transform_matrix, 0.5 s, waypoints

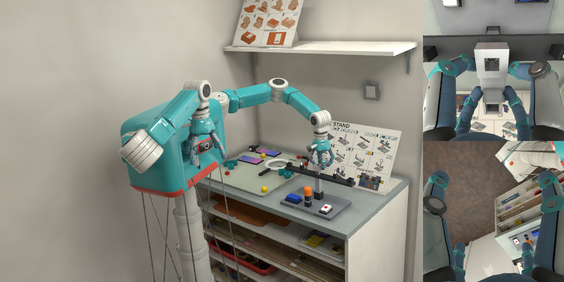R 285 -209 453, 0 0 -100, 0 100 0, 126, tips 0 -73 123, 72 0 123, 0 72 123, -72 0 123. L 468 409 174, 1 -1 -100, -86 -51 0, 40, tips 0 26 122, 29 0 122, 0 -28 122, -27 0 122. Base. Camera 1040 -1264 961, -53 78 -34, 84 53 -11
right matrix: -1.000 0.000 -0.002 0.285 0.000 1.000 0.000 -0.209 0.002 0.000 -1.000 0.453; gripper: 0.126; thumb: 0.000 -0.073 0.123; index: 0.072 0.000 0.123; middle: 0.000 0.072 0.123; ring: -0.072 0.000 0.123
left matrix: 0.507 -0.862 0.005 0.468 -0.862 -0.507 -0.010 0.409 0.011 0.000 -1.000 0.174; gripper: 0.040; thumb: 0.000 0.026 0.122; index: 0.029 0.000 0.122; middle: 0.000 -0.028 0.122; ring: -0.027 0.000 0.122
base: 0.000 0.000 0.000

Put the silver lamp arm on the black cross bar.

right matrix: -1.000 0.000 -0.001 0.285 0.000 1.000 0.000 -0.209 0.001 0.000 -1.000 0.453
left matrix: 0.508 -0.861 0.006 0.469 -0.861 -0.508 -0.010 0.409 0.012 0.000 -1.000 0.171; gripper: 0.025; thumb: 0.000 0.000 0.108; index: -0.008 -0.001 0.100; middle: 0.003 0.010 0.100; ring: 0.008 -0.001 0.101
